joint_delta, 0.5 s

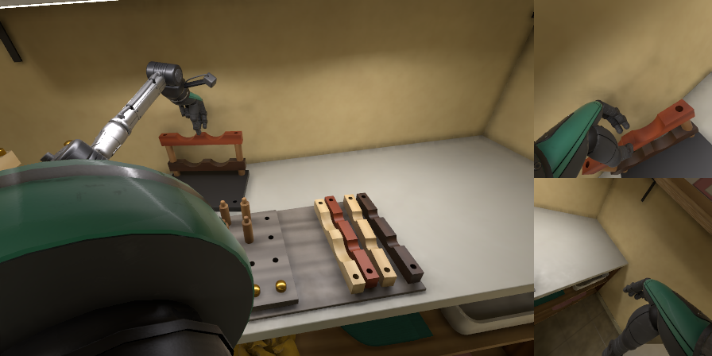R joints 84 35 -51 115 58 -111 61, 464 -92 333, 0 0 -100, 100 0 0, 96, tips 15 -12 123, 21 106 124, 4 106 125, -13 107 122, -28 104 102. L joints -25 74 57 63 56 -67 12, 319 824 201, 4 4 -100, -59 -80 -5, 24, tips 14 -27 125, 24 -66 126, 6 -66 125, -10 -42 56, -22 -42 51. Torso joints 297. Base. Head 56 33. Camera 83 75 520, 44 69 -57, 82 -57 -6

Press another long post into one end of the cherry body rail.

R499501501502500500500500 L466477466718318379870508t501504500i500496500m500496500r500502506l501502504 B500500500
